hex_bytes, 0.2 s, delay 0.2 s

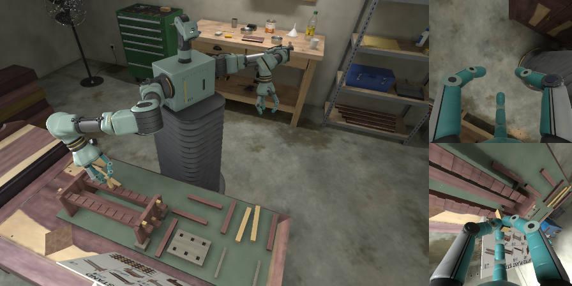R -397 706 576, 37 92 -15, 85 -40 -33, 4, tips 0 -5 145, 11 5 146, -12 5 146. L 290 696 1045, 14 97 -22, -81 -2 -59, 59, tips 0 37 146, 33 -19 147, -33 -19 147. Base. Camera 969, 2 67 74, 100 -3 0

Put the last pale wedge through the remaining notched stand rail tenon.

86E55D6D27FE8067F5FFF8008008008008008008008008008008047FF800800800947800800800800800800800800800800800800
